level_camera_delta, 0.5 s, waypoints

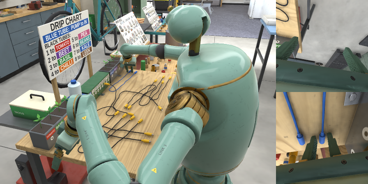R -73 677 1526, 8 92 39, -98 0 20, 26. L -242 526 540, -40 90 14, -31 1 -95, 110. Base. Camera 692, -1 49 87, 100 2 0

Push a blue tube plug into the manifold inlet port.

R500501500500500500474 L500500500 B500500500
